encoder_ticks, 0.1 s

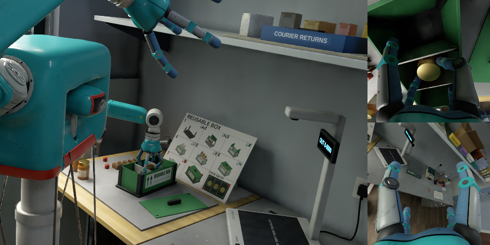R joints 44 90 10 120 104 -68 112, 409 -304 695, 75 51 -43, 54 -84 -4, 126, tips 0 -73 123, 72 0 123, 0 72 123, -72 0 123. L joints -27 48 15 102 -128 84 -11, 196 585 90, 0 1 -100, 100 -3 0, 43, tips 0 29 123, 76 0 122, 0 -28 123, -76 0 121. Torso joints 550. Base. Camera 486 -1010 730, -10 96 -26, 98 14 12
2548,3074,2161,3418,3226,1273,3327,126,0,-73,123,72,0,123,0,72,123,-72,0,123,1746,2599,2222,3204,588,2999,1927,43,0,29,123,76,0,122,0,-28,123,-76,0,121,550,0,0,2048

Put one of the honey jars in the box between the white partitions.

2548,3074,2161,3418,3227,1273,3327,126,0,-73,123,72,0,123,0,72,123,-72,0,123,1743,2602,2226,3210,591,3002,1929,53,0,35,123,82,0,119,0,-35,123,-82,0,118,550,0,0,2048
